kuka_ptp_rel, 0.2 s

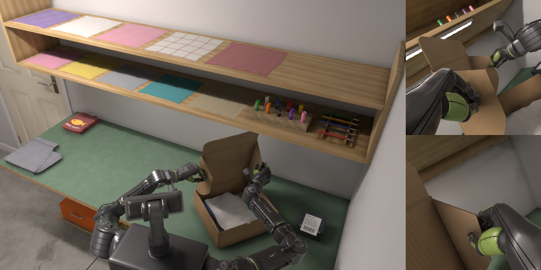R joints 71 39 -74 90 -6 -54 150, 718 -180 290, 82 49 -29, 56 -80 23, 0, tips 17 50 120, 21 66 124, 4 61 126, -12 64 121, -27 72 109. L joints 48 33 -36 116 46 -50 17, 543 38 293, 48 -45 -76, -56 50 -65, 0, tips 14 -42 124, 21 -51 125, 4 -50 124, -13 -51 121, -28 -53 110. Torso joints 438. Base. Camera -574 -351 1384, 77 27 -58, 33 -94 0

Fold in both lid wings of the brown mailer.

R: PTP_REL {A1 -1.44, A2 1.12, A3 0.16, A4 1.26, A5 -2.01, A6 0.04, A7 0.98}
R: SET_ring({ring_x 0.0, ring_y -1.3, ring_z 0.0})
L: PTP_REL {A1 -1.01, A2 -0.46, A3 -0.26, A4 1.11, A5 -1.75, A6 -0.26, A7 0.95}
